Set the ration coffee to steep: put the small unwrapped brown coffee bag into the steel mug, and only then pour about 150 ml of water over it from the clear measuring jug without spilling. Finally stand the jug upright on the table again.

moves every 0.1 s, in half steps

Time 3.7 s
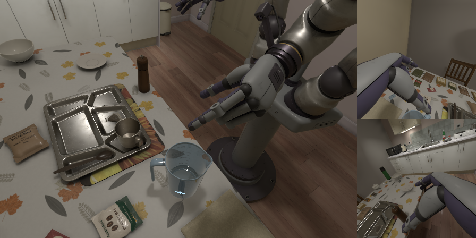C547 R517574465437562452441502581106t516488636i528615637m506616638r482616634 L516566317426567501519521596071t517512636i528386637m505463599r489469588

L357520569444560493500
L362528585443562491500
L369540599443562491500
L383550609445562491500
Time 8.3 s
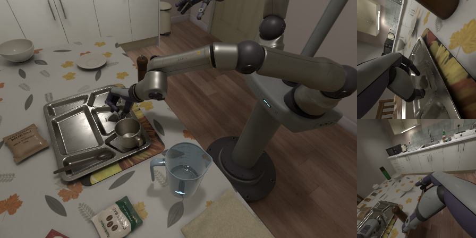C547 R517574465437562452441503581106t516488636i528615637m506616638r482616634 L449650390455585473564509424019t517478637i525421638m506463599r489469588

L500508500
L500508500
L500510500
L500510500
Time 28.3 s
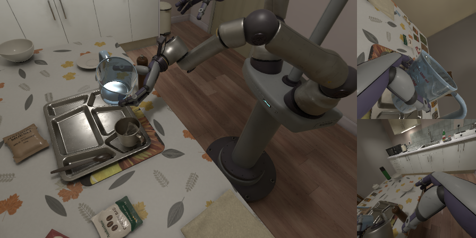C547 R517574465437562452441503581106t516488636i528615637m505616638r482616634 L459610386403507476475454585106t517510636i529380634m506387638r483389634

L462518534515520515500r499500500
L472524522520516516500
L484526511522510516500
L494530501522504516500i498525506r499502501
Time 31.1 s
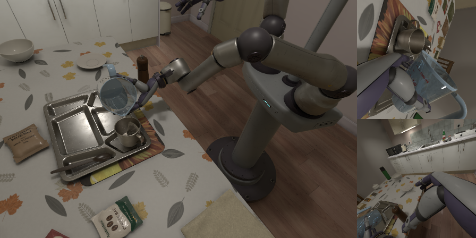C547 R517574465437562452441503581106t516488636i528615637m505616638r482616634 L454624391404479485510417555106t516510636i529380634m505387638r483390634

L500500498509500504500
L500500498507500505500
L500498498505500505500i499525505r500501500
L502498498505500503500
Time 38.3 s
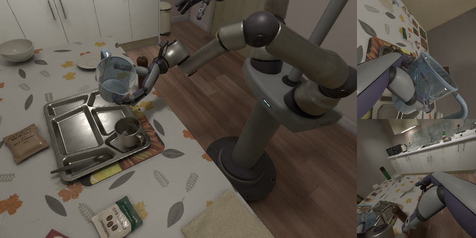C547 R517574465437562452441503581106t516488636i528615637m505616638r482616634 L459611388402504481481451585106t517511636i529381634m506388639r483391635

L560484441487472484500i500524505r500504500
L566492434489468486500i500524505r499500500
L568496431491466487500i500524505r499499500
L569498427491466485500i500524505r499499500
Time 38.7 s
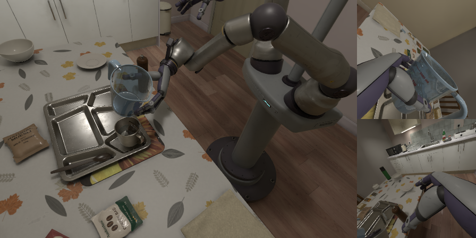C547 R517574465437562452441503581106t516488636i528615637m505616638r482616634 L473609373410512458457462582106t517511636i529381634m505388639r483389634

L569498427491466485500i500524505r500503501
L567498428491466487500i500524505r500505501
L567498428491466487500i500524505r500505501
L569498427491466487500i500524505r500504501
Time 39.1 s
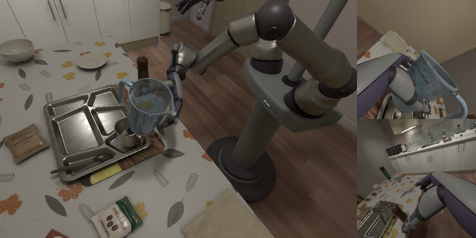C547 R517574465437562452441503581106t516488636i528615637m505616638r482616634 L489608357424517437435473571106t517511636i529381634m506388639r483391635

L568498429491466487500t502462503i500524504m499517500r500504500
L567498428491466487500i500524504m499517500r500504500
L565502428491466487500i500523505r499504500
L563514428493466487500i500522505r499498500
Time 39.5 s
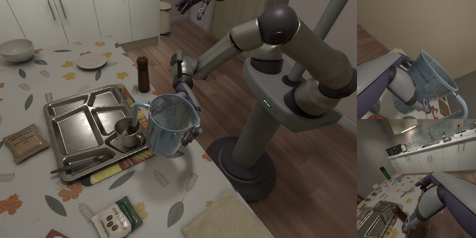C547 R517574465437562452441503581106t516488636i528615637m505616638r482616634 L504608341444520420417484554106t517512635i529382634m506388639r483391634

L557530436493468487500i500521505r499497500
L544552446495470487500i500522505r499499500
L531570459496474489500t501461504i500523505m499516501r500505501
L520582469498480490500i500523505m499517501
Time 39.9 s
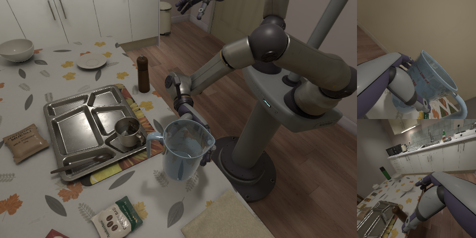C547 R517574465437562452441503581106t516488636i528615637m505616638r482616634 L514621330463521409407494536106t516511636i529381634m506388639r483390635

L514580477500484492500i500523505m499517501
L509570484501488494500i500523505m499517501r500503500
L505558493499494496500i500523504m499517500r500503500
L502542498500498498500i500523504m499517500r500502500
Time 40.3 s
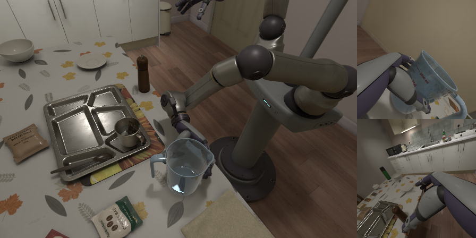C547 R517574465437562452441503581106t516488636i528615637m506616638r482616634 L516636327471523407404499529106t515512636i529382634m506388639r483390634

L500524498t503461503i500523504m499517500r499500500
L500510500i500522504m499517500r499499500
Li500521504m499516500
Li500521504m499517500r500502500
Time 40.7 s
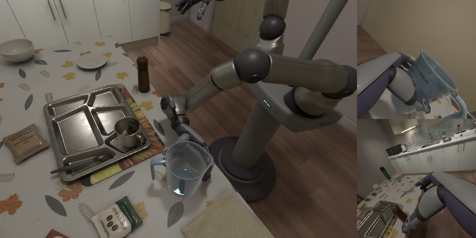C547 R517574465437562452441503581106t516488636i528615637m506616638r482616634 L516638327471523407404498529106t515511636i529382634m505388639r483389634

Li500522505m499517501r500504500
L500500500i500522505m499517501r500503501
L500502500i500522505m499517501r499498500
L500506500t504461503i500523504m499517500
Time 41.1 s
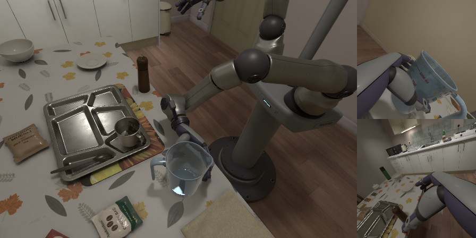C547 R517574465437562452441503581106t516488636i528615637m505616638r482616634 L516638327471523407404498529106t515511636i529381634m505388639r483389634

L500506500i500523504m499517500r500504501
L500506500i500523504m499517500
L500500500i500523505m499517500
Li500522505m499517500r500503500
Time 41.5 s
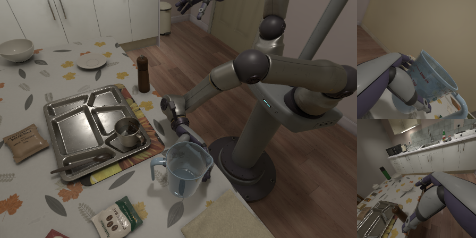C547 R517574465437562452441503581106t516488636i528615637m505616638r482616634 L516638327471523407404499529106t517511636i529382634m506388639r483391635

Li500522505m499517500r500503500
Li500523505m499517501r500503500
Lt501461503i500523504m499517500r499500500
Li500523504m499517500r500499500
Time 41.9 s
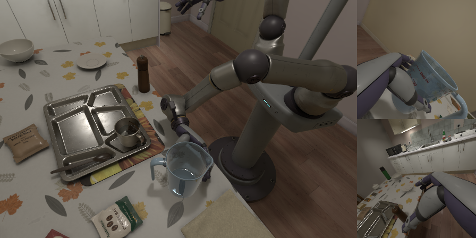C547 R517574465437562452441503581106t516488636i528615637m506616638r482616634 L516638327471523407404499529106t517511636i529382634m506388639r483391635

Li500523504m499517500
Lt502463504i500521505m499516501r500502500
Lt501483504i500510503m499508501r500501500
Lt501500500i500499500m500499500r500501500
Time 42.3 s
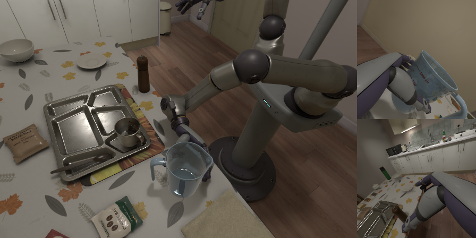C547 R517574465437562452441503581106t516488636i528615637m506616638r482616634 L516638327471523407404499529106t516512636i529381634m505388639r483390634

Lt500501500i500499499r500499500
Li500499499m500498499r500498500
Lt500501500i500499498m500498499r500497500
Lt501501500i500497498m500497498r500496500
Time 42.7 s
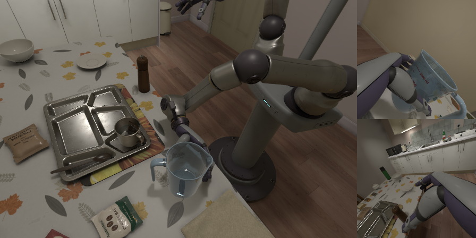C547 R517574465437562452441503581106t516488636i528615637m505616638r482616634 L516638327471523407404498529106t516515635i529379632m505384638r483388634

Lt501509495i501489492m500490494r499488495
Lt501515491i502483488m500487493r499487493
Lt499511493i501488492m500490494r499491494
Lt498503497i500496498r499493495
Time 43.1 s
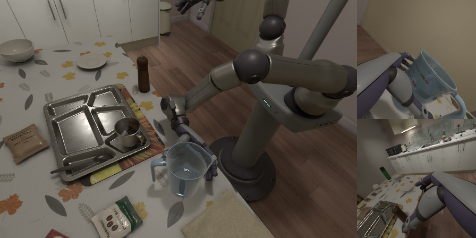C547 R517574465437562452441503581106t516488636i528615637m506616638r482616634 L516638327471523407404498529106t516527628i531364622m505373631r481375628

Lt500498500i500503503
Li500504504
Li499504503
Li500504503
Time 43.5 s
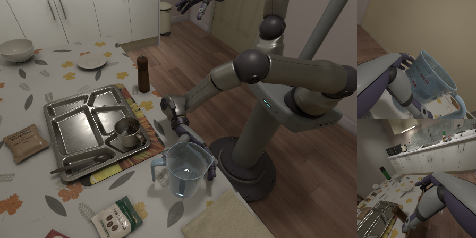C547 R517574465437562452441503581106t516488636i528615637m505616638r482616634 L516638327471523407404498529106t516526628i530368626m506372630r481371626

Li499504503
Li500504503
Li500502502
hold
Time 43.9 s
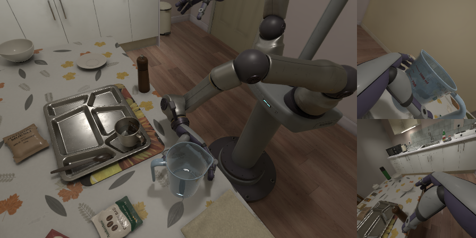C547 R517574465437562452441503581106t516488636i528615637m506616638r482616634 L516638327471523407404498529106t516525628i530372629m506372630r481371626

hold
L504498507
L506498519m500499500
L509494535
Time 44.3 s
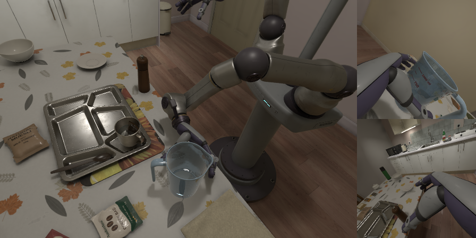C547 R517574465437562452441503581106t516488636i528615637m505616638r482616634 L517638330471523407404498529106t516525628i530372629m505371630r481371626

L513492546
L516492552
L517492556t500501499i500499499m500499499r500499500
L518484558
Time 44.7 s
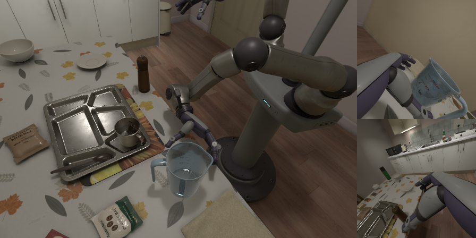C547 R517574465437562452441503581106t516488636i528615637m505616638r482616634 L521636341471523407404498530106t517526628i530372629m505370630r481371625

L517474556
L516462552
L516450548
L512446540
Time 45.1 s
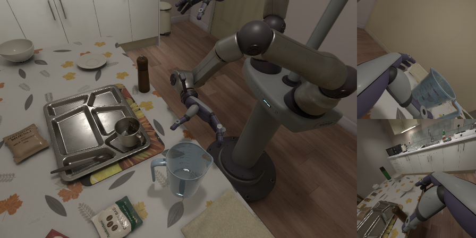C547 R517574465437562452441503581106t516488636i528615637m505616638r482616634 L524627353471523407405498530106t517526627i530371629m506370629r481370625

L510450531
L508464521
L505478513
L501490506
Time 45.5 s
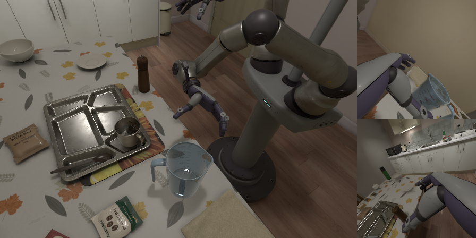C547 R517574465437562452441503581106t516488636i528615637m505616638r482616634 L525620357471523407404498529106t517526627i530371629m505370629r481370625

hold
hold
hold
hold
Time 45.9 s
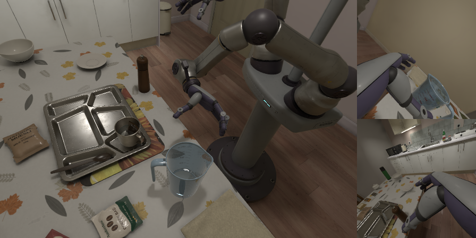C547 R517574465437562452441503581106t516488636i528615637m505616638r482616634 L525620357471523407404498529106t517526627i530371629m505370629r481370625

hold
hold
hold
hold
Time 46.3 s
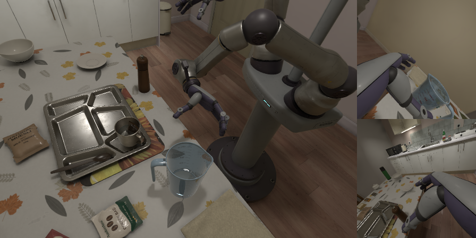C547 R517574465437562452441503581106t516488636i528615637m506616638r482616634 L525620357471522407404498529106t517526627i530371629m506370629r481370625

hold
hold
hold
hold
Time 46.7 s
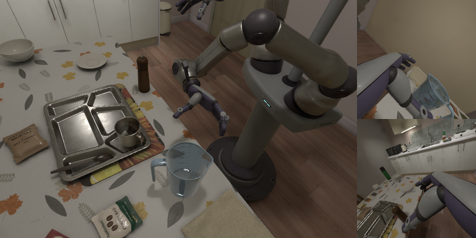C547 R517574465437562452441503581106t516488636i528615637m505616638r482616634 L525620357471522407404498529106t517526627i530371629m505370629r481370625

hold
hold
hold
hold
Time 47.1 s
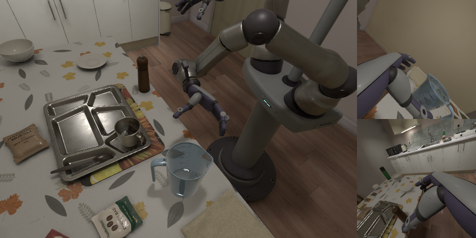C547 R517574465437562452441503581106t516488636i528615637m505616638r482616634 L525620357471522407404498529106t517526627i530371629m506370629r481370625

hold
hold
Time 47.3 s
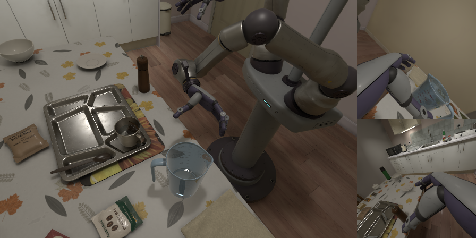C547 R517574465437562452441503581106t516488636i528615637m505616638r482616634 L525620357471522407404498529106t517526627i530371629m506370629r481370625

hold
hold
hold
hold
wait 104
done
